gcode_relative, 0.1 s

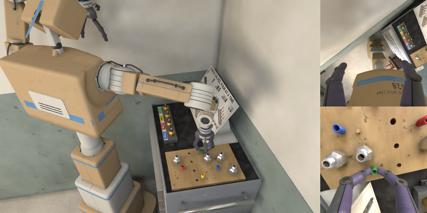R 194 -576 41, 0 0 -100, -26 97 0, 12, tips 0 -13 146, 0 15 147. L 295 60 535, 0 0 -100, 0 -100 0, 126, tips 0 75 146, 0 -74 147. Base. Camera -552 -729 941, 69 36 -63, 42 -91 -6

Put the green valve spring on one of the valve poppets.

T1 G91 G1 X0.3 Y0.0 Z3.4 A0.0 B0.0 C0.0 S0.0
